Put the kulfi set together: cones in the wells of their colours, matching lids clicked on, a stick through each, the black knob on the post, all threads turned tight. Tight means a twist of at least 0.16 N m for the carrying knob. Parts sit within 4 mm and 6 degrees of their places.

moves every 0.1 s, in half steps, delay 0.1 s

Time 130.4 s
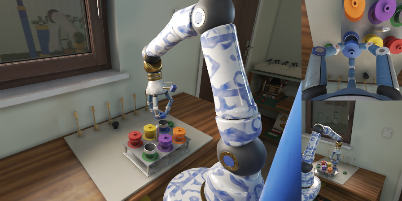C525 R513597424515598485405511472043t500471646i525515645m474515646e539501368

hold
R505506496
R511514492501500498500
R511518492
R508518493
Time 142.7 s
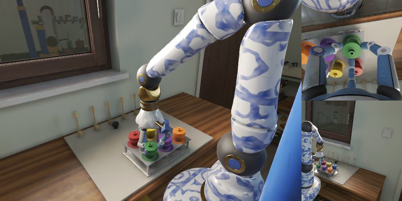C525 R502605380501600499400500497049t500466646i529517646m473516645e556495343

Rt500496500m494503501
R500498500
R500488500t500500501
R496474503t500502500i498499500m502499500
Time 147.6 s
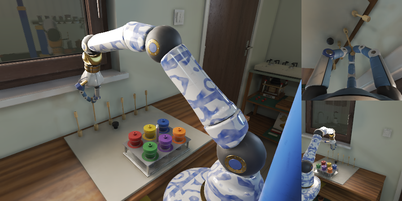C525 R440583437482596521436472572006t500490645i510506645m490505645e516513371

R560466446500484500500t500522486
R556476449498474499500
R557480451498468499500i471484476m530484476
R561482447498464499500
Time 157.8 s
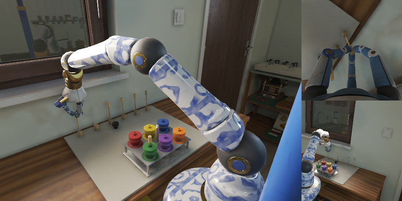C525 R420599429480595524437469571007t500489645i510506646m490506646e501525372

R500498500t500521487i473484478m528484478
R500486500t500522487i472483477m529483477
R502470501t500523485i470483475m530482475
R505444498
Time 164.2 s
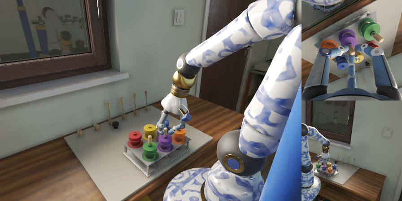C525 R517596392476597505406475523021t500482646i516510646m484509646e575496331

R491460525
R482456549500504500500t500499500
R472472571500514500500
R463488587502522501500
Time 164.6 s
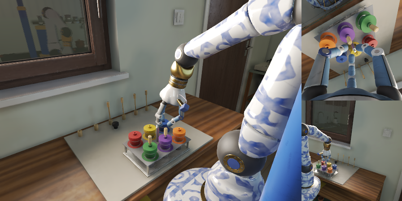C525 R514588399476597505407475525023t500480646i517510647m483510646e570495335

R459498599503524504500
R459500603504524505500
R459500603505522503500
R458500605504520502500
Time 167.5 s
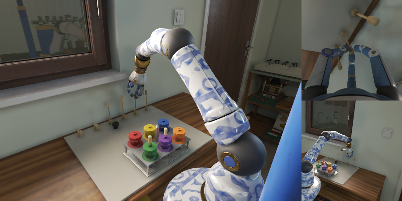C525 R482598480479594525437467571012t500486647i511506647m487507647e523520390

R500500500t500510495i487493492m513493492
Rt500514491i480489486m519489486
R500496500t500513493i483491488m517490489
R500488500t500514492i481490487m519489487
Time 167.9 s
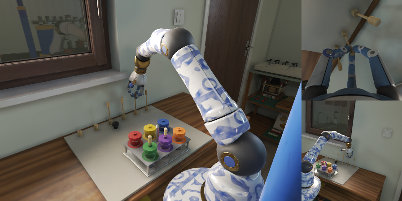C525 R482599480479595525437467571007t500489646i510505646m489507646e523520390

R501474498t500517490i477488483m523486483
R502448496t500518489i475487481m525485481
R508428490t500519489m526485481e504482480
R523426467i474487481m526485480e515462460
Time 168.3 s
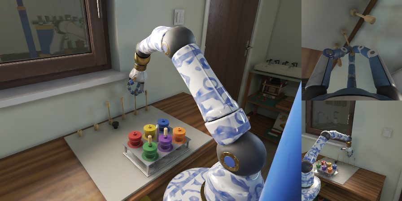C525 R483591480479594525437467571006t500489645i509505645m489506646e524518387

R536436442t500519488i474487480m527485479
R544450433498494499500
R544464433498484499500
R542476436496474498500
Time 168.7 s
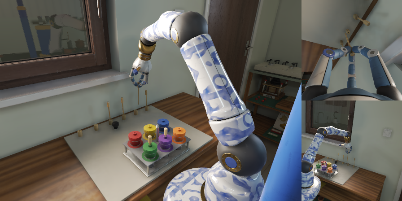C525 R490578468478594524435467569006t500489645i509505645m489507646e532506375

R541480438497468496500
R543482435497464496500
R550482427496464498500t500519488i473487479m527484478
R554482418496464498500
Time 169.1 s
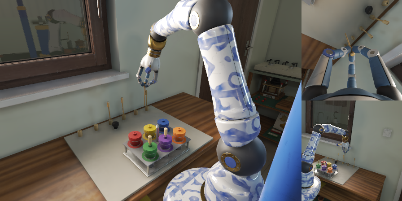C525 R499574454474595518420469552006t500489645i509505645m489507646e543500364

R556484415497466496500
R559484414497468496500
R557486413495468497500i472487479m528484478
R556486415495466497500
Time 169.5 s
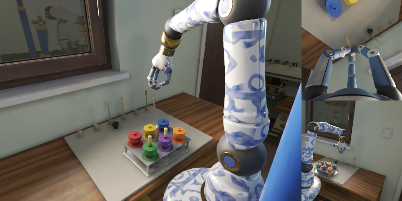C525 R511570435472595510410470531006t500489645i509505645m489507646e555495350

R554488418497464496500
R552488423497462496500
R546488429496464495500
R546490434496476498500
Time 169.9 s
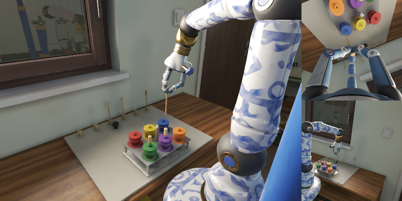C525 R522567418472596502404472507006t500489645i509505645m489507646e565495338

R543492435496486498500
R536502447
R524512465
R511516483
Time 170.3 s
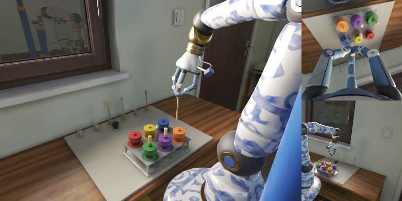C525 R531567405473596498404473498006t500489645i509505645m489507646e573496329

R503514495
R500510500
hold
hold
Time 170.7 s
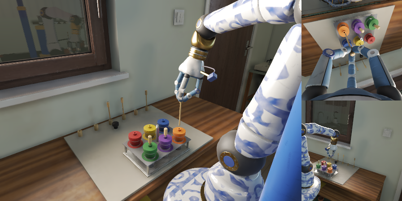C525 R532569404473596497404473498006t500489645i509505645m489507646e573496328

hold
Rt500519489i472488479
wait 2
R501506503502500501500
R501514503m527484479
R501516503
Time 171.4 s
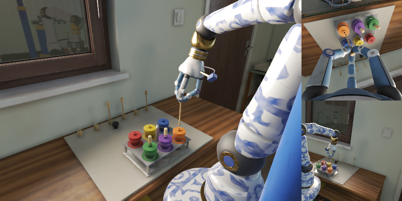C525 R532570404473596498404473498006t500489645i509505645m489507646e573496329

R499518502
R500518500
R501516498t500518489i472489479
R500514500
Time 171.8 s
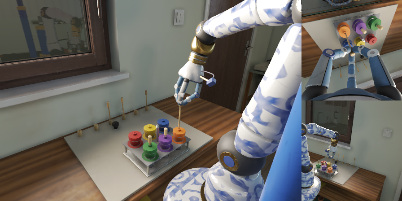C525 R532573404473596498404473498006t500490645i509505645m489507646e572496329

R500512500
Rt500518490i472487479m528483478
Rt500518489i471486477m530482475
R498508499
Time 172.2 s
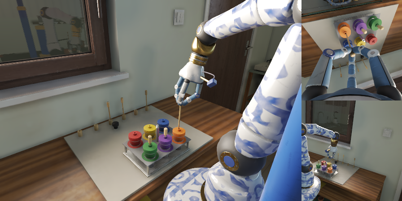C525 R532574404473596499404473498006t500491644i508506645m488507646e573496329

R498498499
R498488499
R500482500
R500480500
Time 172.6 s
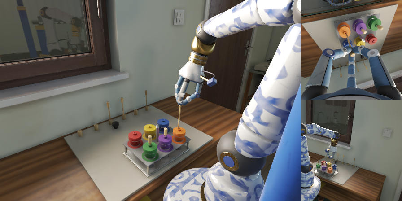C525 R532572404473596498404473498006t500490645i508506645m488506646e573496329

hold
R499496502
R500498500
hold
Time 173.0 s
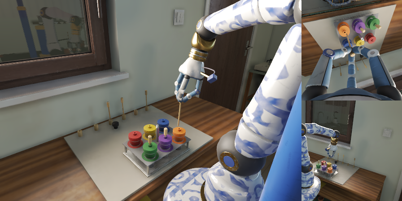C525 R532570404473596498404473498006t500490645i508506645m488506646e573496329

hold
hold
R501504498503500495500t499518489i471487478m531484476
R501508498505500491500
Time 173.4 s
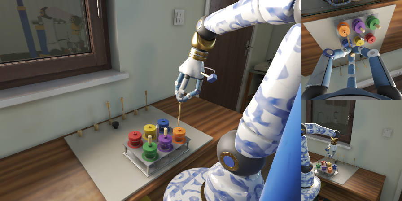C525 R532570404475597499403475498006t500490645i508506645m488507646e573497328

R499508497504500493500
R500508500
R500510500
R500512500
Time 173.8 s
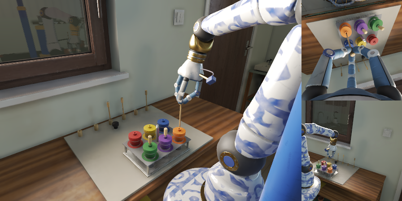C525 R532572404478597500403478498006t500490645i508506645m488507646e573497328

R500514500
R500514500
R500508500t499517490
hold
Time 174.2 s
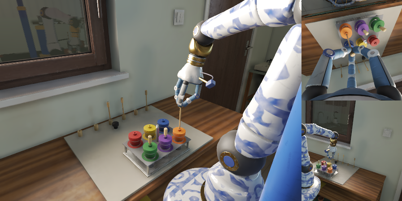C525 R532575404478597500403478497006t500490645i508506645m488507646e573496328

hold
R500510500t499517490i472488479
R500522500
R500540500
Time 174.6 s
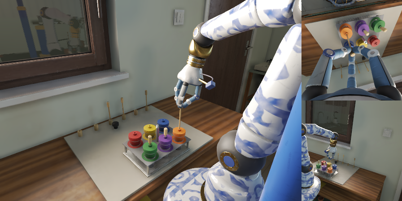C525 R532577404478597500403478497006t500490645i508506645m488507646e572496329

R500556500
R500564500
R500562500
R500550500t499517490m530485476
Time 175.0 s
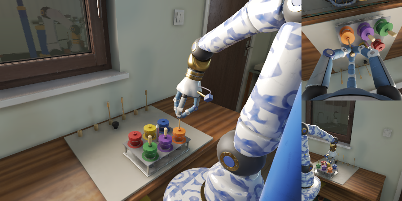C525 R532590404478597500403478497006t500490645i508506645m488507646e569495333

R500538500t499516490
R500526500t499516490
R502518501t499513493i478491485m524488483
R502510501t500504498i492497496m509496496
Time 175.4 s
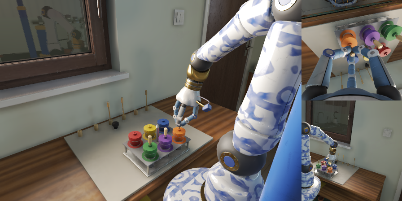C525 R532597404478597500403478497006t500490645i508506645m488507646e567495336

R500504500t500499500i501500500m499500500
Ri501500500m499500500
Rt500498500i501501500m499500500
Rt500498500i501501500m499501500
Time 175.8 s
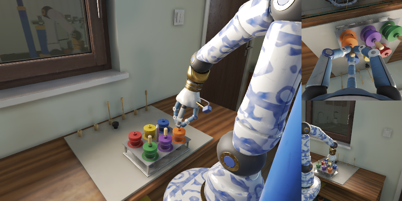C525 R532597404478597501403478497011t500488645i510507646m486508647e567495336

Rt500495500i505503500m497502500
Rt500494501i506503501m496503500
Rm497502500
Rt500497501m499500500
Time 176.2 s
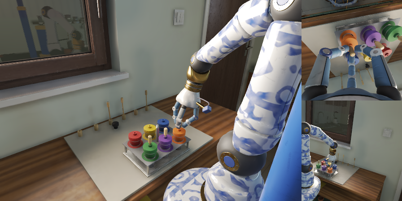C525 R532597404478597500403478497021t500482646i515509646m483510646e567495336

R500498500
R500486500t500499500
R500474504t500499500i501500500
R491464525
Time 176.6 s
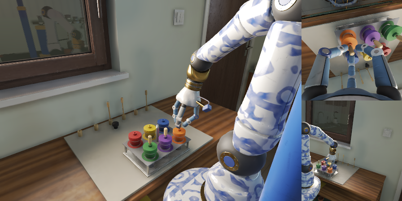C525 R532594404478597501403478497023t500481646i517510647m483510646e568495335

R481460551
R471470573500504500500
R467484585499510502500
R468492583501520503500
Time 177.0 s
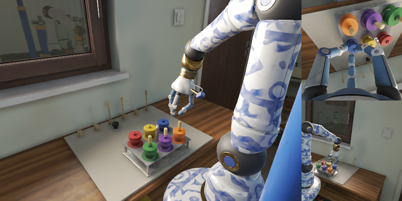C525 R526588418478597501403478501023t500480646i517510647m483510646e560495345

R470494575503530504500
R470496575503538504500
R467498585503538504500
R464498594503536504500
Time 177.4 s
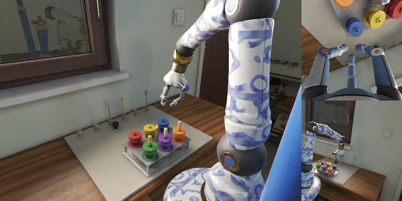C525 R520587436477597507406476524023t500480646i517510647m483510646e551496357

R464498599503534504500
R462500602503534504500
R460500601503532504500
R460500601504534502500
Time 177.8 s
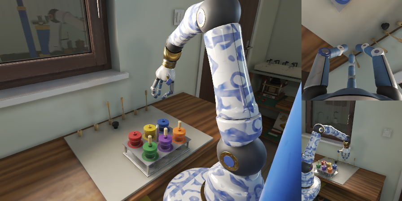C525 R512587457478597513415474546023t500480646i517510647m483510646e540503372

R463500600504536502500e449546563
R464500594503538504500e452548558
R465500588504536505500e460550556
R470500584505528503500
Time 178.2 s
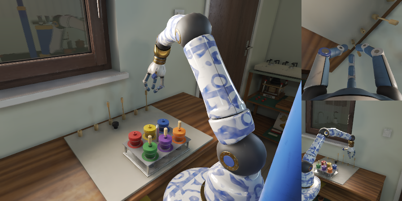C525 R504587478481596520431472567023t500480646i517510647m483510646e530514386

R472502580504518502500
R477506567
R482510549
R490512526
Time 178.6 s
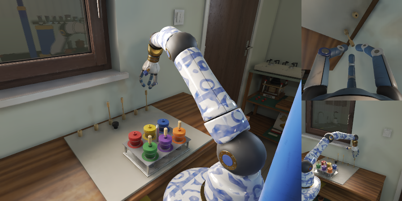C525 R498588492482596522436472572023t500480646i517510647m483510646e527526398

R497516510
R499510502
hold
hold
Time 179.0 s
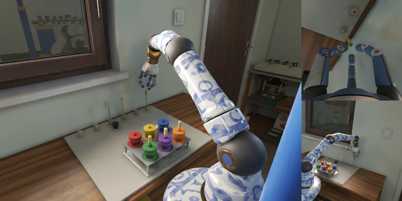C525 R498591493481596523437471572023t500480646i517510647m483510646e526528399

R501500498
hold
hold
hold
R498508499
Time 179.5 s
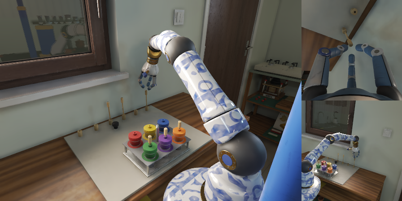C525 R498591493481596523437471571023t500480646i517510647m483510646e526527399

R497518496t500502500i497499500m502499500
R497528496t500504500i496498500m504498500
R499532497t500504500i496498500m504498500
R501526498t500504500i496497500m504498500
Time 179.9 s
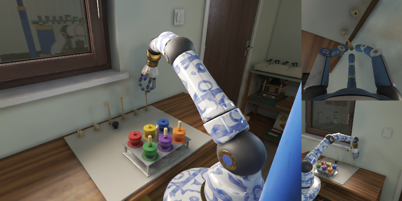C525 R498596493481596523437471571017t500484646i514508647m486508647e526528399

R500516500t500504500i496497500m504498500
R500508500t500504500i496498500m504498500
Rt500507497i490494495m510494495
Rt500516490i478487484m522487484
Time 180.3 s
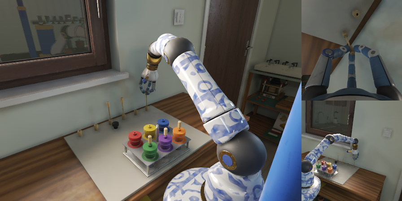C525 R498599493481596523437471571010t500487646i511506647m488507647e525528399

Rt500522486i471483476m529483476
R500498500t500518489i475486481m525486481
R500486500t500519488i474486479m526485479
R501472498t500520488i473485478m527484478
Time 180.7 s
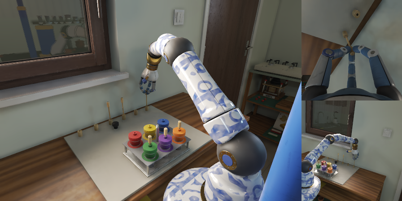C525 R498598493481596523436471571007t500489645i510505646m490506646e525528399

R503446495t500521487i472484477m528484477
R504424489i471484476m529483476
R510422462
R516430434500498500500
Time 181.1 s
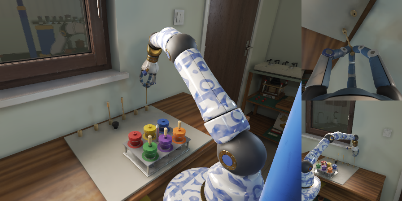C525 R499584489481596523437470572006t500489645i510505646m490506646e527522394

R520446422498488499500
R520464427496476498500
R520474427495468497500
R522476419495464497500e527458442
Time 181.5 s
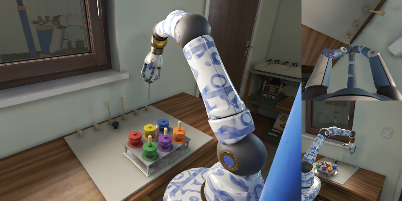C525 R503575473479596519427472562006t500489645i510505646m490506646e533509381

R526478407496464498500
R527480401496466498500
R528480396496466495500
R528482396496466495500
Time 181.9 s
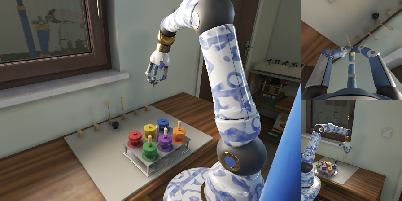C525 R509570452477597512413474542006t500489645i510505646m490506646e542500366

R527484401495464497500
R526484407495464497500
R522486414496470495500
R520490422496478495500
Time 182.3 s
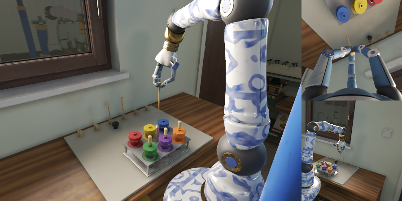C525 R514567431477597504405476520006t500489645i510505646m490506646e554495352

R518498439496488498500
R513508457
R505514478
R501516494
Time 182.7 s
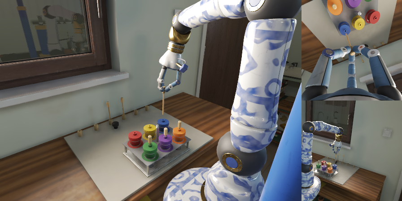C525 R517568422477597502404477515006t500489645i510505646m490506646e560494345

R500512500
R500504500
hold
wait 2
R502504501
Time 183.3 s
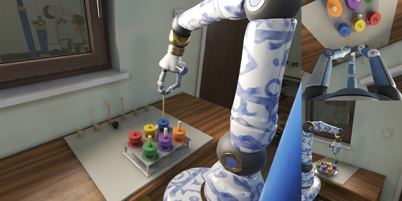C525 R517569421477597501404477515006t500489645i510505646m490506646e560494345

R502508501
R501512503501500503500
R502516501
R500518500500500500500
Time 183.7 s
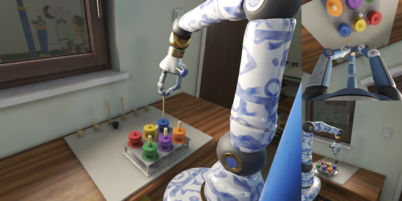C525 R517572422476597502404476515006t500489645i510505646m490506646e559494346

R500516500
R500510500
hold
hold
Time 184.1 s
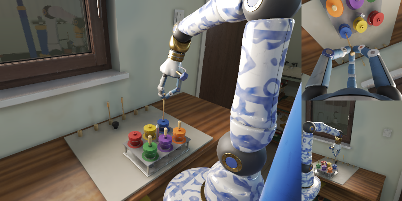C525 R517574422477597502404477515006t500489645i510505646m490506646e559494346

R500510500
R500522500
R500540500
R500556500
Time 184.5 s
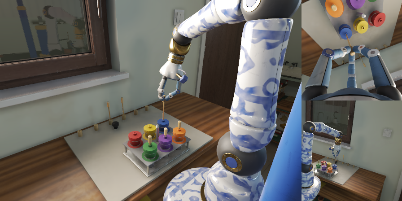C525 R517579422477597502404477515006t500489645i510505646m490506646e558495347

R500562500
R500560500
R500552500
R500540500
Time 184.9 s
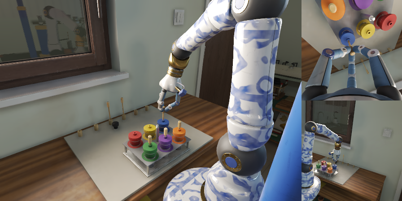C525 R517592422477597502404477515006t500489645i510505646m490506646e554495351

R500526500
R500516500t500516491i477488483m523487483
R500508500t500506497i491496495m509495495
R500504500t500499500i501500500m499500500
